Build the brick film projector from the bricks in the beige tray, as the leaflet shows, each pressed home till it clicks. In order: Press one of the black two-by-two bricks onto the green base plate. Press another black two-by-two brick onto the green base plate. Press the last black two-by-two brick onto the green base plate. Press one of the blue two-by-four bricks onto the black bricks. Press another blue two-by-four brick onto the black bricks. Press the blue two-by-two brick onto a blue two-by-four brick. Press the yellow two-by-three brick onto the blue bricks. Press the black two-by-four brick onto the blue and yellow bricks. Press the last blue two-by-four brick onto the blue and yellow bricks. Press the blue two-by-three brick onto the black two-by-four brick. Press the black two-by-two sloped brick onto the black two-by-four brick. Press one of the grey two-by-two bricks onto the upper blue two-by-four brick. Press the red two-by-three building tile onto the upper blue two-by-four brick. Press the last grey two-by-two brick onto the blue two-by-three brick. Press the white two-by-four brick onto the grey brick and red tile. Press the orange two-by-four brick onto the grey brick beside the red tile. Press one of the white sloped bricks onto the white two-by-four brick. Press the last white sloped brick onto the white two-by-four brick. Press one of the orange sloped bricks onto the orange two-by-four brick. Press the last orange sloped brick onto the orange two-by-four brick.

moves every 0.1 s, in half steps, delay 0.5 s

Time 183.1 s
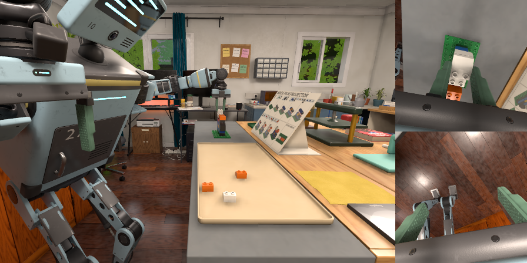C514 R450526308500600500460501409110e385489270 L537540543500600500600500502030e462502544

hold
hold
L502512501
L500502500500500503515
L500498500
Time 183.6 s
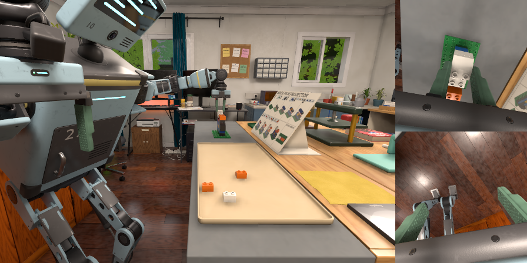C514 R450526308500600501460501409110e385489270 L537540543500600500600500502030e461502544

hold
hold
hold
hold
L500486500
L499470494501502498500
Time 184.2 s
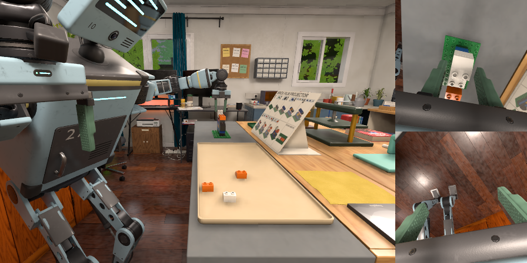C514 R451526308500600500460500409110e385489270 L537540543499600500600501502045e462502544

L499464476
L496468453
L494482427
L493496405
L492500394499502502500
